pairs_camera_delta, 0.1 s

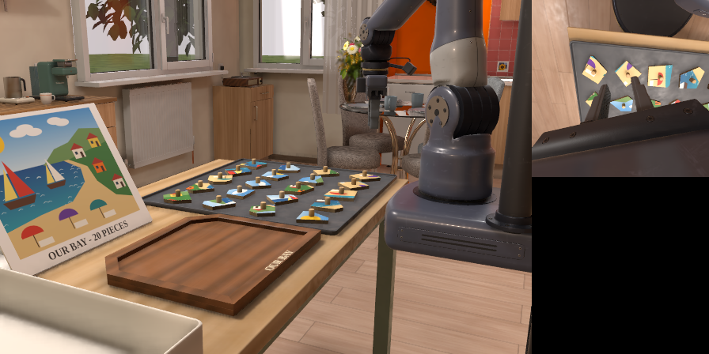R 272 -138 1378, 1 97 24, -8 24 -97, 35. Base. Camera 376, 0 -97 -24

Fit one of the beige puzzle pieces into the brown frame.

position x=-37 y=+41 z=-27 rotation rx=+0.0 ry=-6.8 rz=-1.7 grip=-5 | base forward=+0 left=+0 turn_left=+0.0
